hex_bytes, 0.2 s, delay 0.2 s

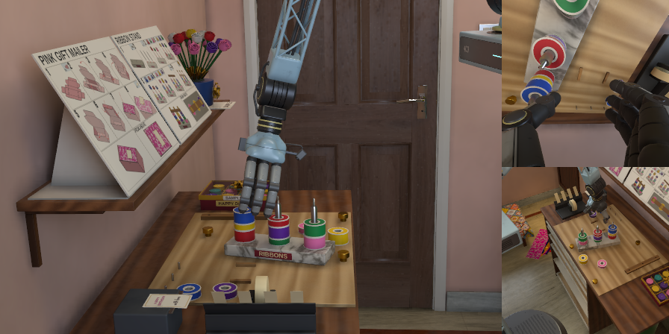R -14 509 1621, -23 96 -18, 8 -17 -98, 85, tips 0 -57 176, 30 51 178, 0 51 178, -30 51 178. Camera 680, -1 25 97, 100 4 0

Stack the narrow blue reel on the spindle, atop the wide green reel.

70B8C288C71468E725609800814801800800800800800800800800800
